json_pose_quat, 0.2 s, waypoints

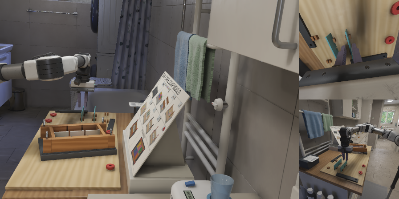R 665 203 89, 0 0 -100, -100 2 0, 18. Camera 760 -1424 552, 14 96 -25, 99 -13 7
{"arm": {"position": [0.665, 0.203, 0.089], "rotation": [0.000, 0.699, -0.715, 0.002], "gripper": 0.018}}

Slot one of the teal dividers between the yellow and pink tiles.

{"arm": {"position": [0.665, 0.207, 0.084], "rotation": [-0.002, 0.703, -0.712, 0.001]}}
